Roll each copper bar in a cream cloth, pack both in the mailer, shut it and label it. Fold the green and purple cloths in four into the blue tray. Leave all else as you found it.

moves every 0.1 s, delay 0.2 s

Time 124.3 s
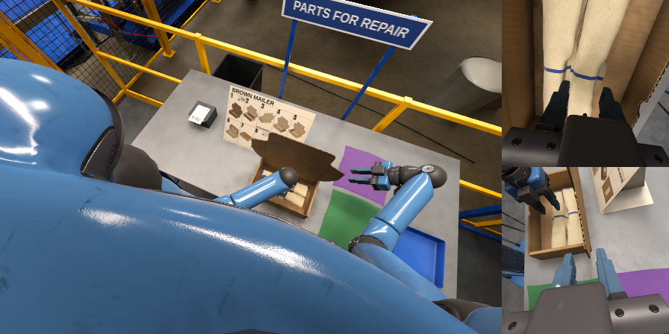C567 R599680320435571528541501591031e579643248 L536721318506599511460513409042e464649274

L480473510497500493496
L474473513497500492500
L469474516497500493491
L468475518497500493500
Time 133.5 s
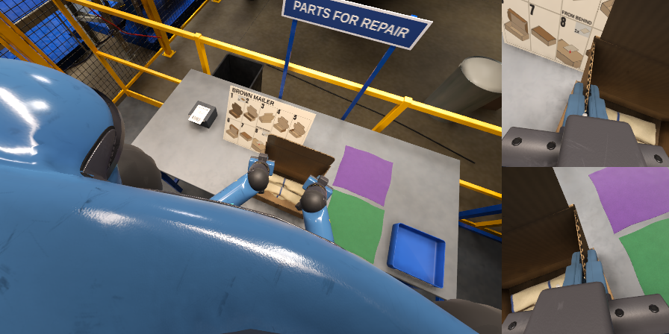C567 R572689319542571556580500440008e557647206 L515689345514571569598500481008e440647258

R497500502499508500500 L504500500500492500500
R498500502500505500500 L503500500500495500500
hold
hold
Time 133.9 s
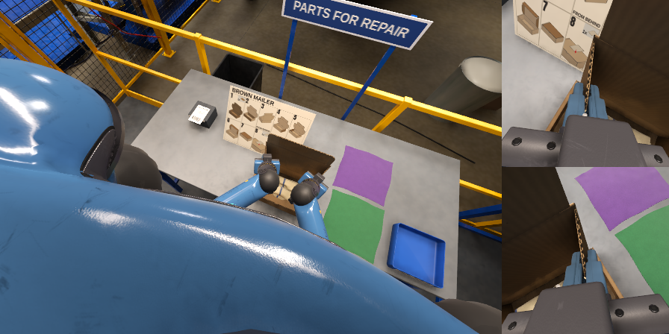C567 R571689320551571549570500429008e557648213 L517689345504570571600499496008e445648263

hold
R500500500500500500540 L500499500500500501540
R500500500500500500540 L500499500500500500540
R500500500500500500540 L501500500500500500540
R499500500500500500540 L501500499500500500540
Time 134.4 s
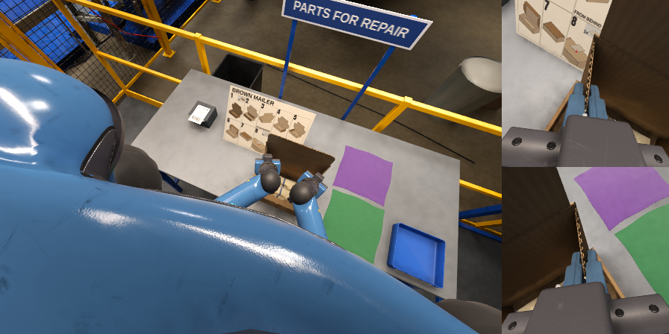C567 R570689321551571549569500428008e557648214 L517689345502571571600500497008e446648264

R500500500500500500537 L500500499500500500540
R500499500 L500500500500500500533
hold
hold
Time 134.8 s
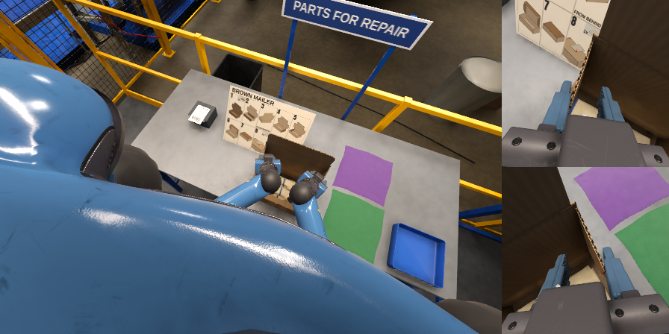C567 R570689321551571549569500428048e557648214 L517689344503571571600500497045e446648263

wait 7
R500500500
R500501500
hold
hold
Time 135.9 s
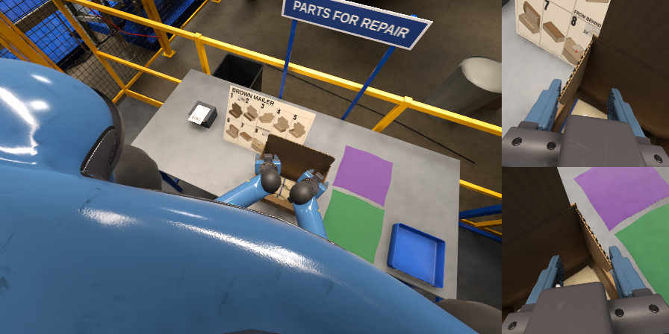C567 R570689321551571549569500428064e557649214 L517689345503571571600500497064e446648264

hold
R500500500499500500530 L500499500500500500530
hold
hold
hold
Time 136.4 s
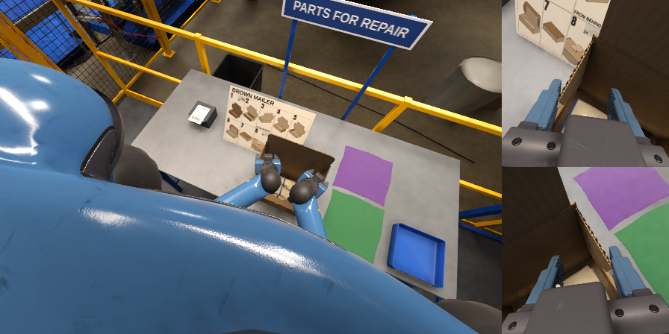C567 R570689321551571548569499428064e557649214 L517689345503571571600500497065e446648264

hold
hold
hold
hold
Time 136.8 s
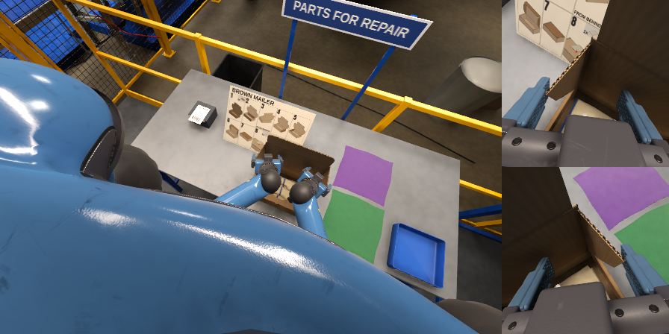C567 R570689321551571548569499428094e557649214 L517689345503571571600500497094e446648263

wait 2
R500497496501497500500 L498498498500503500500
R500494491501493501500 L495496495500507500500
R500491485500489501500 L491493492500512500500
R500488481500486500500 L489489490500515500500
R499486482501485500500 L488489491500516500500
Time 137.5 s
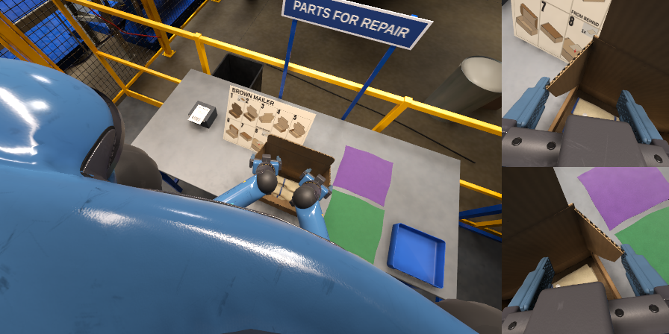C567 R570688318547571552574500433094e557648210 L515688343508571570599500489094e443648261

R498486486501485500500 L489491494500517500500
R499488492499485498500 L491493498500516500500
R499488498497485496500 L493495501500514500500
R498488501495486494500 L494496503500512500500
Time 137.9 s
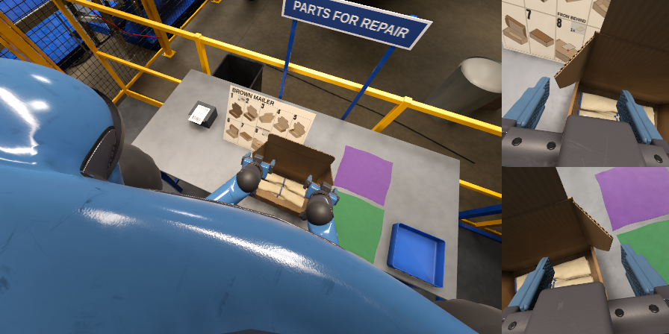C567 R570682311534571562588500452094e558645197 L511684340525571566593500464094e434645253

R498488502494487493500 L493496504500511500500
R497488503494487492500 L492496503500510500500
R496488503494487492500 L492496502500510500500
R495488504494487492500 L493496503500511500500
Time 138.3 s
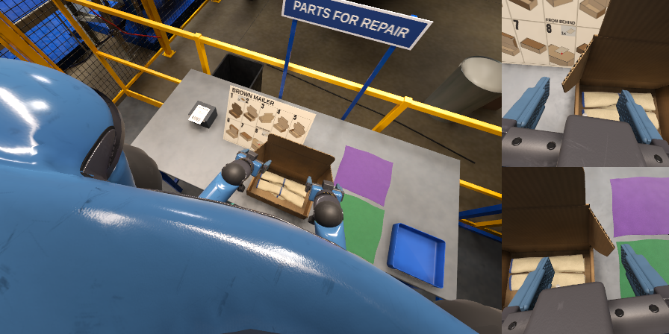C567 R569676311527573563595488472094e555644195 L507682341537571560585500448094e435643244

R495488505494486492500 L493497503500511500500
R494489505494486492500 L493497503500511500500
R494489506494487492500 L493497504501511501500
R494490506493487492500 L492498503501510501500
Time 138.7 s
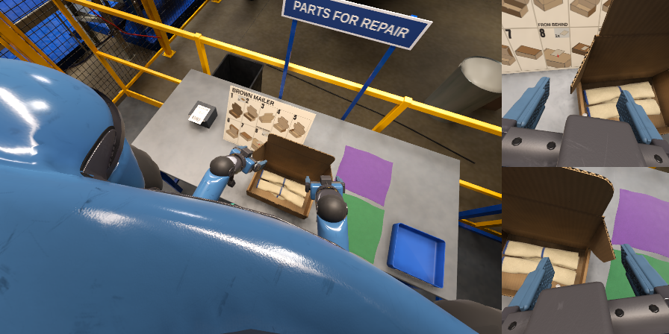C567 R567671313523575562597475495094e555645199 L504681342547571553575499434094e441643240

R493490506494487492500 L492499502500510500500
R493491506494487492500 L493499502500511500500
R493492506494487492500 L493498503500511500497
R494493507494487492500 L493499503500511500500
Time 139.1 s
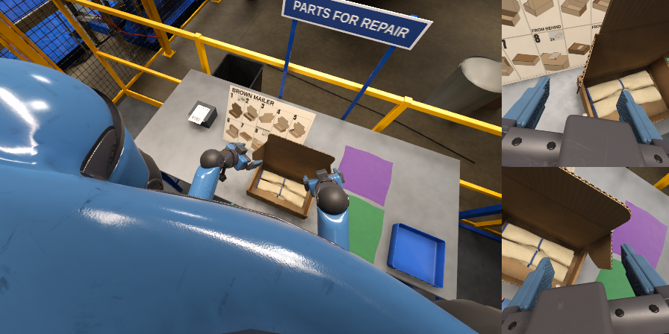C567 R564667316521578559591463517094e555647205 L501680343554571545564500423094e448644239

R493493507493486492500 L493500504500511500492
R492493508493486492500 L493500506499512500500
R492494509494487491500 L494499507499512500488
R491494510494487491500 L494499509500512501500
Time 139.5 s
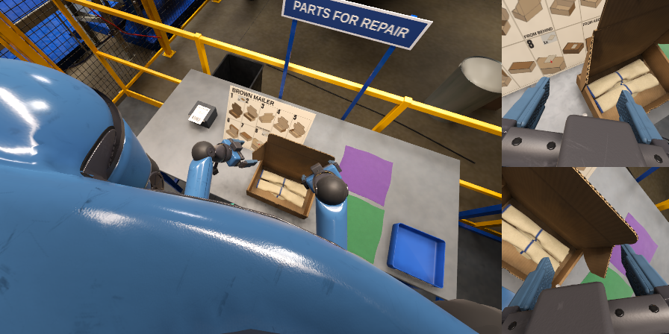C567 R561664319519581555580455539094e555648213 L498679345562571535549500413090e453646244

R490494510494487492500 L494500510500512501496
R490495511494487493500 L496500510500512500500
R491495511494487492500 L497500511500512500495
R492496511494487492500 L498500511500512500500
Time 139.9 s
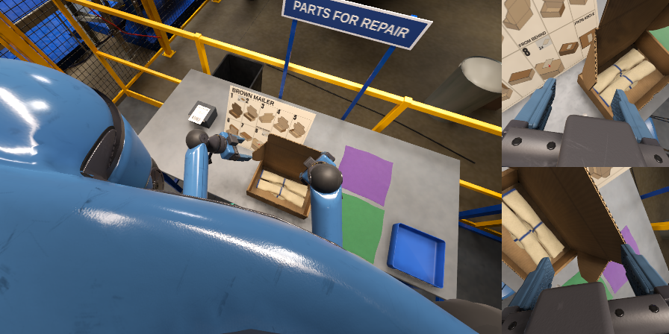C567 R557661323519584551564450559094e555649222 L495679349567571523532500405078e456648255

R493497510494487492500 L499499510500512500495
R494498509494488493500 L501500509500513500500
R494499509495489494500 L503501508499513500491
R495499509497494496500 L505504508499514499500
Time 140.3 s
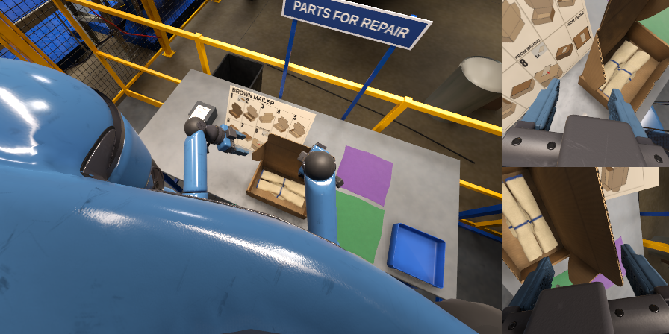C567 R553660328520586547544450574094e553649231 L494679354570571510514500401068e456649267

R496500509 L506507508500516498491
R497500510 L507511509500517497500
R498500510 L507514509499516497491
R498501509 L506514507499516497500
